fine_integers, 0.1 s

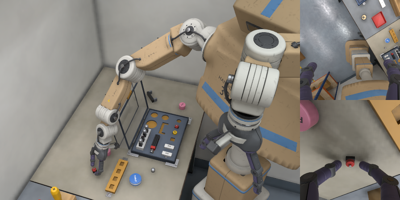R 426 -448 23, 34 -9 -94, 25 97 0, 34, tips 0 -25 146, 0 26 147. L 378 143 666, 2 0 -100, 0 -100 0, 126, tips 0 75 146, 0 -74 147. Base. Camera 766 337 1275, -46 -53 -71, -75 66 -1
42594,-44774,2272,3504,27633,-647,3360,0,-2454,14617,0,2567,14686,37774,14272,66613,31378,-16,286,12610,0,7454,14603,0,-7407,14654,0,0,0

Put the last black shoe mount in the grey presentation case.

42578,-44866,1912,3512,27610,-673,2630,0,-2454,14517,0,2367,14686,37766,14284,66620,31369,-14,283,12610,0,7454,14603,0,-7407,14654,2,1,-3
